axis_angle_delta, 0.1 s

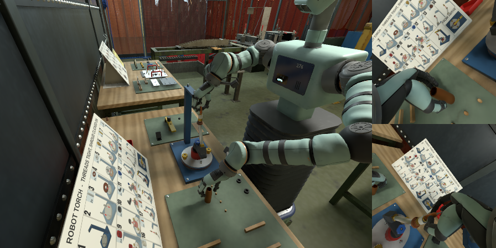R 524 7 289, 1 -4 -100, 99 10 0, 1, tips 17 29 90, 18 46 92, 5 38 53. L 560 217 59, 0 0 -100, -100 -2 0, 35, tips 13 -16 105, 20 -63 105, 5 -63 105. Base. Camera 781 569 624, -28 -79 -55, -95 32 1

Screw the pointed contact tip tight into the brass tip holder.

right position: 0.0 -0.1 0.2; gripper: 0.0; thumb: 0.1 1.0 -0.5; index: -0.1 -1.0 -0.7; middle: 0.0 0.0 0.0
left position: 0.0 0.0 0.0; gripper: 3.5; thumb: 0.0 0.1 0.0; index: 0.0 0.0 0.0; middle: 0.0 0.0 0.0
base: 0.0 0.0 0.0
